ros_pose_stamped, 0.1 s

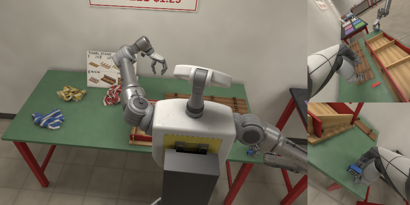R 370 -479 25, 0 0 -100, 100 8 0, 34, tips 14 25 134, 25 75 136, 7 76 135, -11 77 131. L 743 189 343, -14 -1 -99, -5 100 0, 34, tips 14 -26 134, 25 -76 135, 7 -76 135, -11 -76 132. Base. Camera -608 98 1363, 71 6 -70, 10 -99 1
right_pose: {position: {x: 0.3700, y: -0.4791, z: 0.0252}, orientation: {x: -0.677, y: -0.736, z: 0.001, w: 0.001}}
right_gripper: {position: 0.0341}
right_thumb: {thumb_x: 0.0144, thumb_y: 0.0254, thumb_z: 0.1344}
right_index: {index_x: 0.0249, index_y: 0.0754, index_z: 0.1357}
right_middle: {middle_x: 0.0066, middle_y: 0.0759, middle_z: 0.1354}
right_ring: {ring_x: -0.0110, ring_y: 0.0766, ring_z: 0.1308}
left_pose: {position: {x: 0.7428, y: 0.1892, z: 0.3426}, orientation: {x: 0.026, y: -0.997, z: 0.002, w: 0.069}}
left_gripper: {position: 0.0340}
left_thumb: {thumb_x: 0.0145, thumb_y: -0.0256, thumb_z: 0.1342}
left_index: {index_x: 0.0247, index_y: -0.0758, index_z: 0.1353}
left_middle: {middle_x: 0.0066, middle_y: -0.0758, middle_z: 0.1351}
left_ring: {ring_x: -0.0112, ring_y: -0.0765, ring_z: 0.1317}
base: {forward: 0.0000, left: 0.0000, turn_left: 0.000}

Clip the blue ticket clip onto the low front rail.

right_pose: {position: {x: 0.3700, y: -0.4789, z: 0.0253}, orientation: {x: -0.676, y: -0.737, z: 0.001, w: 0.001}}
right_gripper: {position: 0.0288}
right_thumb: {thumb_x: 0.0154, thumb_y: 0.0304, thumb_z: 0.1344}
right_index: {index_x: 0.0249, index_y: 0.0704, index_z: 0.1357}
right_middle: {middle_x: 0.0066, middle_y: 0.0719, middle_z: 0.1354}
right_ring: {ring_x: -0.0110, ring_y: 0.0736, ring_z: 0.1308}
left_pose: {position: {x: 0.7428, y: 0.1892, z: 0.3425}, orientation: {x: 0.026, y: -0.997, z: 0.002, w: 0.069}}
left_gripper: {position: 0.0338}
left_thumb: {thumb_x: 0.0150, thumb_y: -0.0264, thumb_z: 0.1337}
left_middle: {middle_x: 0.0066, middle_y: -0.0753, middle_z: 0.1351}
base: {forward: 0.0001, left: 0.0001, turn_left: 0.000}
